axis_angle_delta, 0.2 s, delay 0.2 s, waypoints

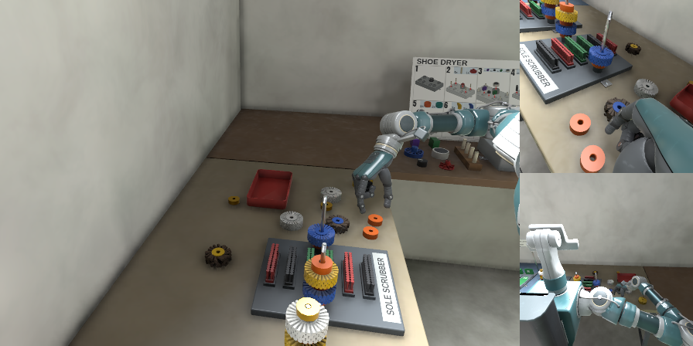R 314 -252 46, -18 32 -93, 88 48 0, 38, tips 15 11 124, 15 83 125, 6 44 74, -10 40 66, -22 39 59. Base. Camera 501 574 538, 12 -88 -45, -99 -14 1

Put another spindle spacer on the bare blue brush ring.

position: -0.3 0.5 -2.7; rotation: 0.62 -0.71 -0.33 0.7; gripper: 2.9; thumb: 0.0 0.5 0.0; index: 0.0 -0.8 0.0; middle: 0.0 0.0 -0.1; ring: 0.0 0.1 -0.1; little: 0.0 0.0 -0.1
base: -0.1 0.0 0.0
